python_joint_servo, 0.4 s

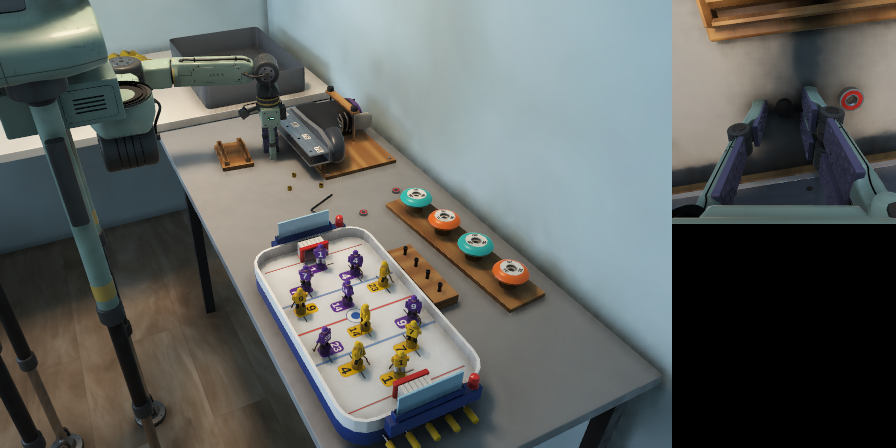R joints -87 90 92 103 -89 -88 -3, 635 293 779, 1 0 -100, 22 97 0, 32. Torso joints 620. Base. Camera 145 -1158 1608, 35 73 -59, 90 -43 0
arm.servo_j([-1.524, 1.568, 1.605, 1.803, -1.558, -1.533, -0.054])
arm.gripper.move(0.032)
torso.move(0.620)
base.move(0.000, 0.000, 0.000)

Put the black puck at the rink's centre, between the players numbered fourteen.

arm.gripper.move(0.000)
